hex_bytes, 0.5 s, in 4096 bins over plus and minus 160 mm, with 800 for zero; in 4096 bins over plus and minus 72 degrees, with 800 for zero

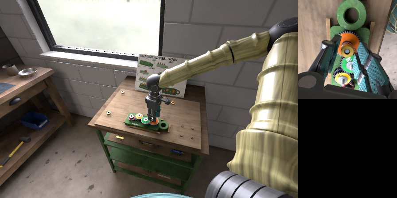R 30 581 538, 0 100 0, -48 0 -88, 35. Base. Head -29 40. Camera 675, 0 64 77, 100 0 0

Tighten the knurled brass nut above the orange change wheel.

7FA80183D7FF8017FCFF4800800800800800
